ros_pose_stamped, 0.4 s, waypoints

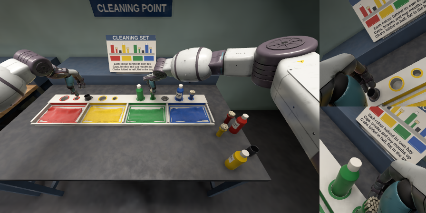R 871 54 116, 0 0 -100, 92 40 0, 29, tips 22 32 153, 30 82 154, 6 80 154. L 767 496 204, 0 0 -100, -100 -8 0, 56, tips 21 -20 153, 30 -96 154, 5 -96 155. Base. Head 0 46. Camera 201 0 635, 70 0 -72, 0 -100 0
right_pose: {position: {x: 0.8713, y: 0.0544, z: 0.1160}, orientation: {x: -0.549, y: -0.836, z: 0.000, w: 0.001}}
right_gripper: {position: 0.0286}
right_thumb: {thumb_x: 0.0217, thumb_y: 0.0318, thumb_z: 0.1530}
right_index: {index_x: 0.0299, index_y: 0.0816, index_z: 0.1544}
right_middle: {middle_x: 0.0057, middle_y: 0.0800, middle_z: 0.1543}
left_pose: {position: {x: 0.7672, y: 0.4962, z: 0.2040}, orientation: {x: 0.735, y: -0.678, z: 0.000, w: 0.000}}
left_gripper: {position: 0.0557}
left_thumb: {thumb_x: 0.0211, thumb_y: -0.0202, thumb_z: 0.1530}
left_index: {index_x: 0.0302, index_y: -0.0961, index_z: 0.1545}
left_middle: {middle_x: 0.0054, middle_y: -0.0965, middle_z: 0.1548}
base: {forward: 0.0000, left: 0.0000, turn_left: 0.000}
head: {pan: -0.001, tilt: 0.799}

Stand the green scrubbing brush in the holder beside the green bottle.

right_pose: {position: {x: 0.8711, y: 0.0539, z: 0.1051}, orientation: {x: -0.548, y: -0.836, z: 0.000, w: 0.001}}
right_gripper: {position: 0.0136}
right_thumb: {thumb_x: 0.0233, thumb_y: 0.0432, thumb_z: 0.1508}
right_index: {index_x: 0.0297, index_y: 0.0737, index_z: 0.1524}
right_middle: {middle_x: 0.0061, middle_y: 0.0758, middle_z: 0.1530}
left_pose: {position: {x: 0.7675, y: 0.4959, z: 0.2038}, orientation: {x: 0.735, y: -0.678, z: 0.001, w: 0.000}}
left_gripper: {position: 0.0559}
left_thumb: {thumb_x: 0.0212, thumb_y: -0.0193, thumb_z: 0.1530}
left_index: {index_x: 0.0302, index_y: -0.0962, index_z: 0.1544}
left_middle: {middle_x: 0.0054, middle_y: -0.0960, middle_z: 0.1544}
base: {forward: 0.0000, left: 0.0001, turn_left: 0.000}
head: {pan: 0.001, tilt: 0.799}
